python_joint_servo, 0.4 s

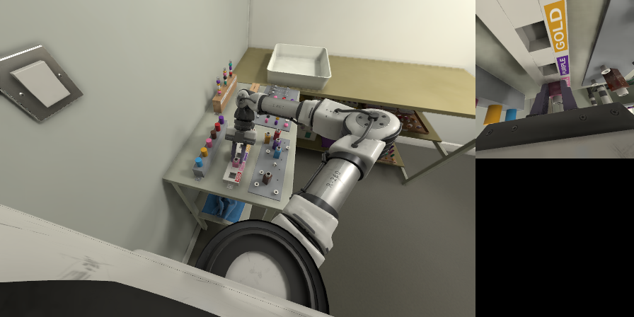R joints 35 102 -102 101 -49 93 61, 606 124 43, -58 0 -81, -1 -100 0, 23. Torso joints 539. Camera 242 20 543, 59 16 -79, 27 -96 0
arm.servo_j([0.614, 1.775, -1.780, 1.767, -0.855, 1.624, 1.064])
arm.gripper.move(0.023)
torso.move(0.539)

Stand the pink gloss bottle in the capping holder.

arm.servo_j([0.616, 1.774, -1.781, 1.770, -0.856, 1.622, 1.065])
arm.gripper.move(0.038)
